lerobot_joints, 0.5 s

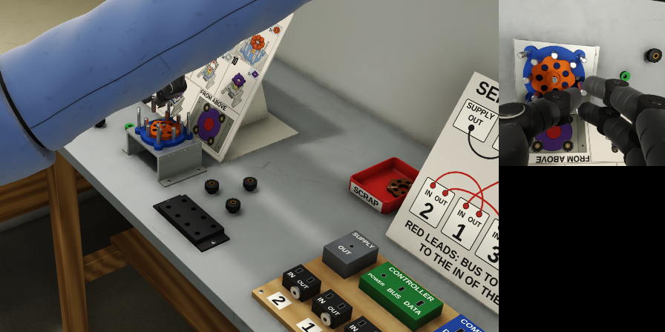R joints 119 26 -107 118 -67 23 98, 631 7 125, -4 12 -99, 8 99 11, 0, tips 0 -10 177, 15 11 179, -15 7 177. Torso joints 546. Camera -158 -977 832, 60 57 -56, 71 -70 5
{"j1.pos": 118.7, "j2.pos": 25.6, "j3.pos": -107.1, "j4.pos": 117.6, "j5.pos": -67.1, "j6.pos": 22.6, "j7.pos": 98.2, "grip.pos": 0, "thumb_x.pos": 0.0, "thumb_y.pos": -10.2, "thumb_z.pos": 176.7, "index_x.pos": 15.2, "index_y.pos": 10.9, "index_z.pos": 178.6, "middle_x.pos": -15.2, "middle_y.pos": 6.9, "middle_z.pos": 176.9, "t1.pos": 545.7}

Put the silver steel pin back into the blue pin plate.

{"j1.pos": 117.1, "j2.pos": 25.8, "j3.pos": -107.5, "j4.pos": 118.2, "j5.pos": -66.4, "j6.pos": 20.3, "j7.pos": 98.4, "grip.pos": 0, "thumb_x.pos": 0.0, "thumb_y.pos": -5.6, "thumb_z.pos": 175.0, "index_x.pos": 15.2, "index_y.pos": 4.2, "index_z.pos": 175.8, "middle_x.pos": -15.2, "middle_y.pos": 6.8, "middle_z.pos": 176.9, "t1.pos": 545.8}
